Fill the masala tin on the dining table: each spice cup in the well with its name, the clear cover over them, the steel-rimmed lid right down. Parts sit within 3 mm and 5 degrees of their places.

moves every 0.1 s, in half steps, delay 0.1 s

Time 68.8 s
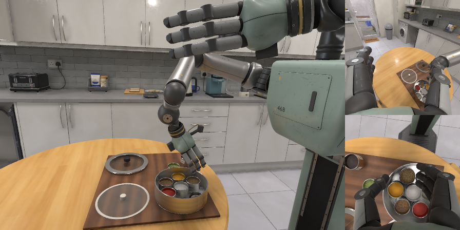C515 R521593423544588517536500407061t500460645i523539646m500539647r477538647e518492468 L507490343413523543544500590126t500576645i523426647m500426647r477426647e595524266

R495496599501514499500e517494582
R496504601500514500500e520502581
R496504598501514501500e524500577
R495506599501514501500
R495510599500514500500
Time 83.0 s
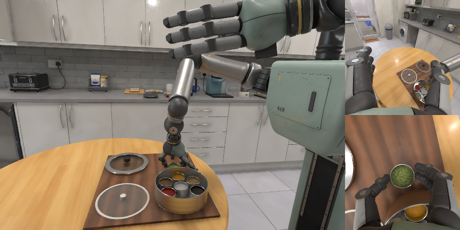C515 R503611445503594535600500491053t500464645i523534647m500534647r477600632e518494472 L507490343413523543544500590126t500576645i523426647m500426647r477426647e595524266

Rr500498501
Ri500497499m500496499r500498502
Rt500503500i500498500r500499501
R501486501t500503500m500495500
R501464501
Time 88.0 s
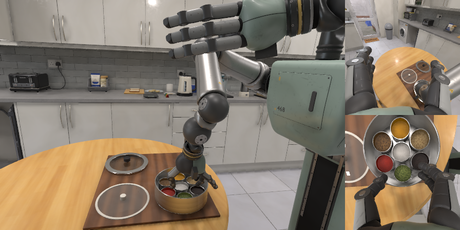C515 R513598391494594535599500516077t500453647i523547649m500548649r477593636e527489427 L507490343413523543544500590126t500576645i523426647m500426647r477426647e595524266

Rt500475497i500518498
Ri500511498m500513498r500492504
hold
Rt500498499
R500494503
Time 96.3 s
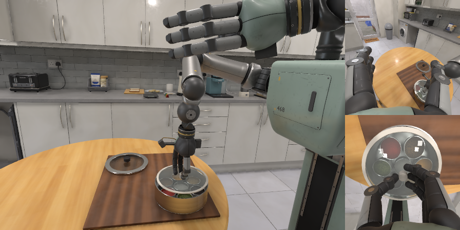C515 R510597407496600503480497598018t500483644i523512646m500518647r477512645e518493472 L507490343413523543544500590126t500576645i523426647m500426647r477426647e595524266

hold
R503518503
R503538506
R502540504
R500528503t500503499m500494498
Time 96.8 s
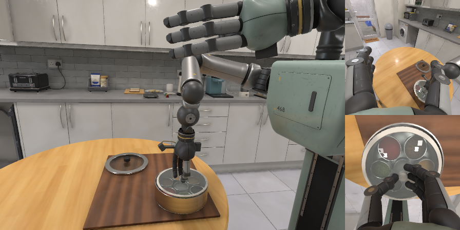C515 R510602407496600503480497598018t500483644i523512646m500518647r477512645e517496471 L507490343413523543544500590126t500576645i523426647m500426647r477426647e595524266

R501516501t500501500m500498500
R503514503t500499500m500501500r500501501
Ri500501500m500501500
Ri500502500m500501500r500502501
Rt500498500m500501500
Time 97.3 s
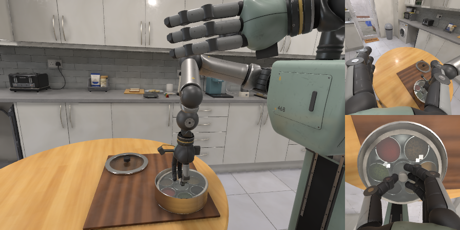C515 R510604407497600503480497598019t500482644i523512646m500519647r477512644e517498470 L508490343413523543544500590126t500576645i523426647m500426647r477426647e595524266

Rt500495501i500504500m500504500r500505502
Rt500492501i500508500m500506500r500510503
Rt500490502i500508501m500506500r500513504
Rt500489502m500505500r500515504
Rt500490502r500516505
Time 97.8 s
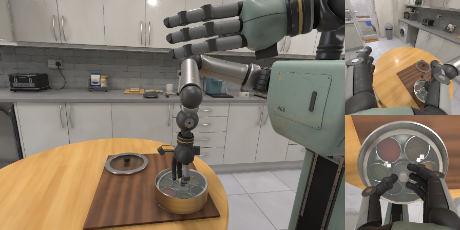C515 R510604407497600503480497598027t500479643i523520646m500524646r477514643e517498470 L507490343413523543544500590126t500576645i523426647m500426647r477426647e595524266

Rt500490502i500502500r500518505
Rm500500501r500519505
Rt500498502m500497500r500510504
Rt500501501i500499500m500499500r500505503
Rt500505499i500497499m500497499r500502502
R503508506501500499500t500505499
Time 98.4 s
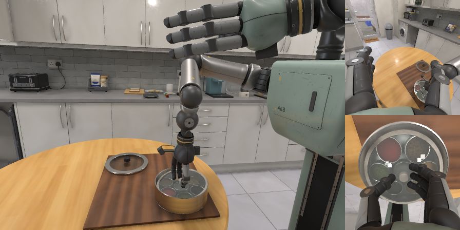C515 R510604407497600502480497598032t500475644i523522646m500525647r477518644e517498471 L507490343413523543544500590126t500576645i523426647m500426647r477426647e595524266

R502504507503500494500t500505499m500498499
R502498504504500487500t500504499
R502496504504500484500t500502500m500499500
R502494504502500489500r500503501
Rt500496502i500503501m500500501r500504501
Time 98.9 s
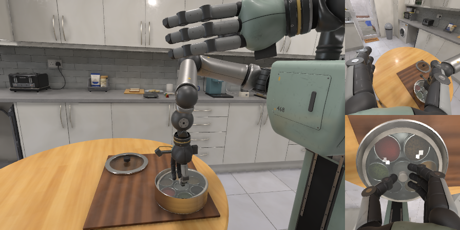C515 R510604407505600505480496598025t500480643i523520646m500522646r477519645e517498469 L507490343413523543544500590126t500576645i523426647m500426647r477426647e595524266

hold
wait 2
R500500503i500499500
Rt500502500m500498500r500499500
R500500503t500506500i500495500m500495500r500496500
Rm500495500
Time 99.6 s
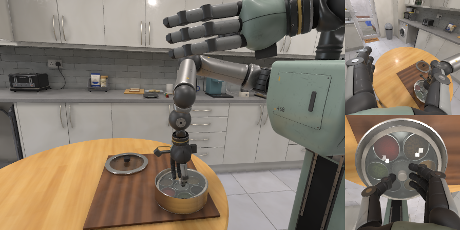C515 R510604408507600505480496598028t500477645i523522646m500522647r477522646e517498469 L507490343413523543544500590126t500576645i523426647m500426647r477426647e595524266

Rt500506500i500495500m500495500r500496500
Ri500495500m500495500r500496500
Rr500496500
Rt500503499i500499500m500499500r500499500
Rt500506498i500498499m500497499r500498499
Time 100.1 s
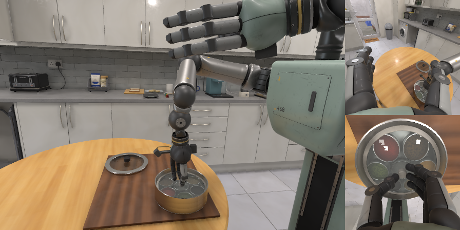C515 R510604408507600505480496598014t500483645i523515647m500515647r477516646e517498469 L507490343413523543544500590126t500576645i523426647m500426647r477426647e595524266

Rt500506498i500498499
hold
R499498501r500499500
Rt500501500
R499500501t500495502i500501501m500501501r500499501
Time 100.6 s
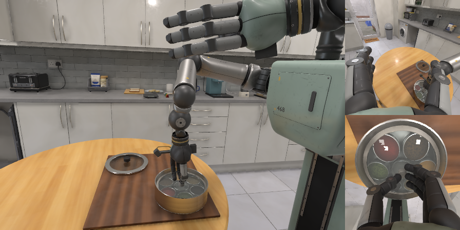C515 R510604408507600505480496598006t500489643i523513646m500513646r477515645e517498469 L507490343413523543544500590126t500576645i523426647m500426647r477426647e595524266

R501502501499500504500
R504504501499500507500r500500501
Rt500497501
R503502503499500501500t500497500m500501500
Rt500498500
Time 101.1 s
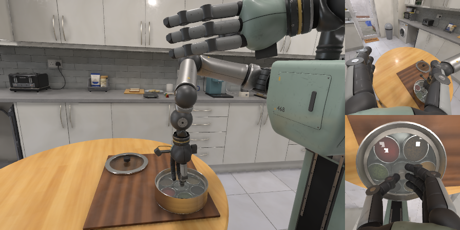C515 R509604408504600505480496598010t500485645i523514647m500513646r477514647e517498469 L507490343413523543544500590126t500576645i523426647m500426647r477426647e595524266

hold
R500492503t500501500m500502501
R499470504t500501500
R491454513499500501500t500498500i500503500m500504501r500503500
R466456534497500506500t500494500i500506500m500506500r500506500
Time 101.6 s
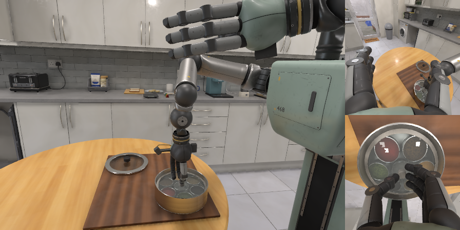C515 R509601408504600504480497598013t500484645i523514647m500514647r477514647e517497470 L507490343413523543544500590126t500576645i523426647m500426647r477426647e595524266

R442472556497500509500t500490500i500509500m500509500r500509500
R427490569497500509500t500489500i500511500m500510500r500511500
R423506573496500510500t500488500i500512500m500511500r500512500
R422510572498500511500
R423510570498500511500
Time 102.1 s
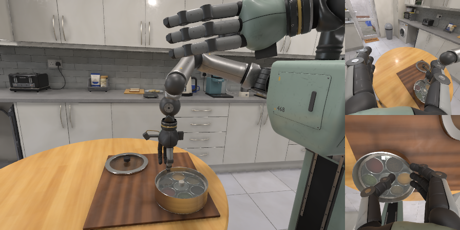C515 R494596422497600502480498598035t500473645i523526647m500526647r477526647e520494484 L507490343413523543544500590126t500576645i523426647m500426647r477426647e595524266

R424510569496498510500
R425510572495498511500e510508534
R423510573496500513500
R423510570498500511500
R423512570498500511500
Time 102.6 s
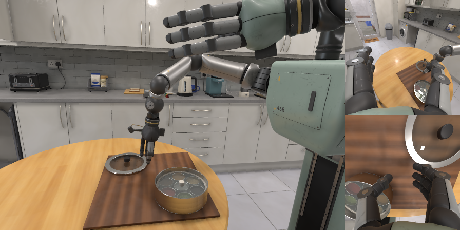C515 R472599441488599498479499598045t500468645i523531647m500530647r477531647e523496495 L507490343413523543544500590126t500576645i523426647m500426647r477426647e595524266

R426510568495500511500
R426510570496500510500
R433508563498500511500
R451504547
R466502534499500507500
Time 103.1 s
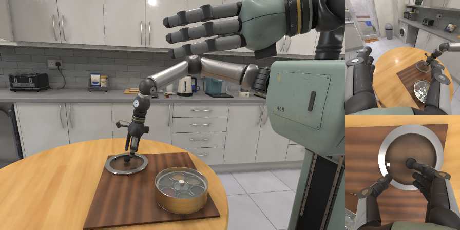C515 R451602459479598495479500598045t500468645i523531647m500531647r477531647e525500500 L507490343413523543544500590126t500576645i523426647m500426647r477426647e595524266

R484500515499500504500
hold
hold
hold
hold
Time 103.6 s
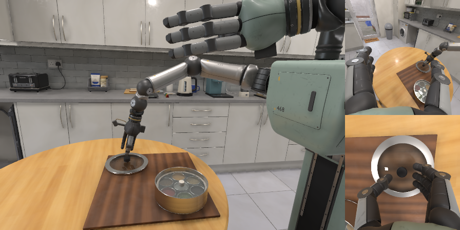C515 R447603463476597495479500598045t500468645i523531647m500531647r477531647e525502500 L507490343413523543544500590126t500576645i523426647m500426647r477426647e595524266

R503498500
R504498498
hold
hold
R500522500
R499544499
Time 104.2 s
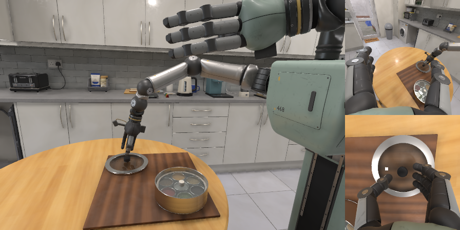C515 R447603463476597495479500598045t500468645i523531647m500531647r477531647e525502500 L507490343413523543544500590126t500576645i523426647m500426647r477426647e595524266

R500550500
R501536501t500502500i500498500m500498500r500498500
R503522500t500505500i500495500m500494500r500494500
R503508500t500509500i500491500m500491500r500491500
Rt500511500i500489500m500489500r500489500
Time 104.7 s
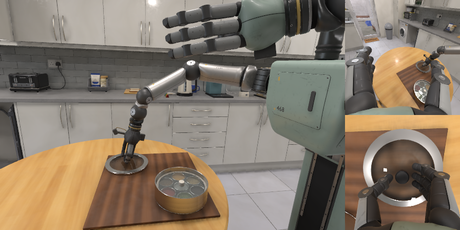C515 R446613463476597495479500598039t500470645i523528647m500527647r477528647e523507498 L507490343413523543544500590126t500576645i523426647m500426647r477426647e595524266

Rt500510500i500493500m500494500r500493500
Rt500501500i500495500m500494500r500494500
Rt500503499i500499500m500497499r500499500
Rt500508497i500497499m500493498r500498499
Rt500514495i500496498m500492497r500497498
R501496501t500515495i500495498m500491497r500496498
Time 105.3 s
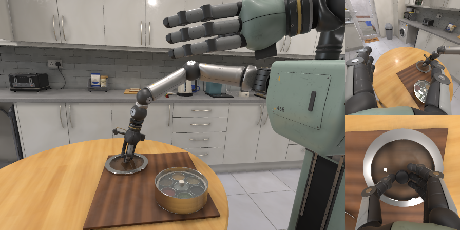C515 R446613463476597495479500598028t500476645i523519647m500522647r477519647e523508498 L507490343413523543544500590126t500576645i523426647m500426647r477426647e595524266

R501474501t500513496i500496499m500490497r500495499
R501446501m500488496
R503416500i500498500m500485496
R508400497r500498500
R528412476501500501500
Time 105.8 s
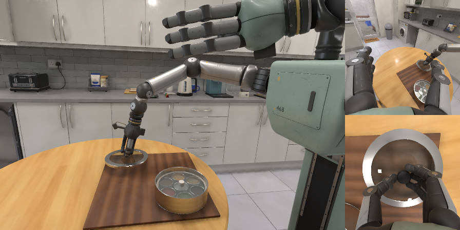C515 R447604463476597495479500598026t500480644i523514645m500525648r477514645e524502500 L507490343413523543544500590126t500576645i523426647m500426647r477426647e595524266

R555442453503500500500e511460502
R573472440i500499500m500483496e507472498
R581490434
R587498428503500500500
R587500428
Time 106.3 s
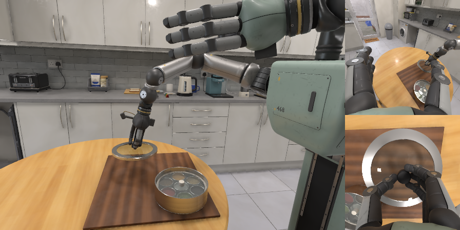C515 R461590451476597496479499598026t500480644i523513645m500524648r477512645e528493503 L507490343413523543544500590126t500576645i523426647m500426647r477426647e595524266

R588500426
R587500428501500499500
R585498429e484486455
R585498429503500500500
R585498429t500509498m500483495
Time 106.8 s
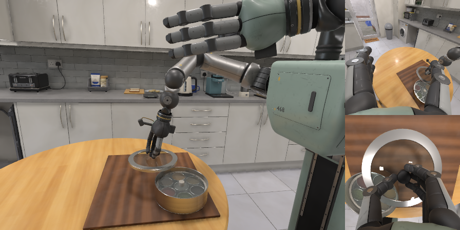C515 R483591431475597498479497598026t500480644i523512645m500524648r477512645e525490495 L507490343413523543544500590126t500576645i523426647m500426647r477426647e595524266

R584500431
R584500431501500499500
R579502437t500509497m500486495
R561510453t500508497i500501500m500487496r500501500
R539516470500500500500t500507498
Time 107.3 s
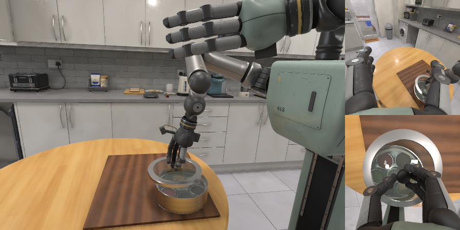C515 R506591412475597500479495598026t500480645i523512645m500524648r477512645e521488477 L507490343413523543544500590126t500576645i523426647m500426647r477426647e595524266

R519512488t500506498m500488496
R507504498500500500500m500487496
R500498503m500486495
Rt500508497m500486495
Rm500486495
